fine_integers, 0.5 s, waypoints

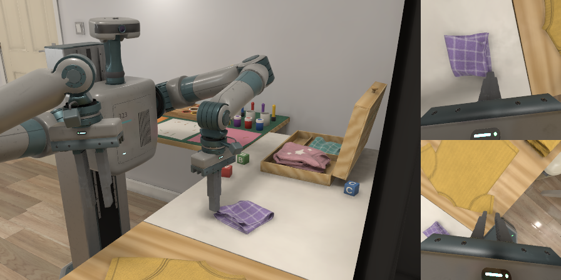R 434 -445 182, 8 0 -100, -86 -50 -7, 24. L 518 -128 37, 0 0 -100, -18 -98 0, 0. Base. Camera 980 -897 549, -49 80 -33, 85 52 -1
43393,-44491,18188,-26831,15433,-1044,2395,51830,-12840,3709,-31282,2837,-40,0,0,0,0

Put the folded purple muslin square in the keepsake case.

43375,-44491,18200,-26826,15430,-1051,2395,54229,-10763,7878,-31436,2850,-95,3199,-1,-1,0
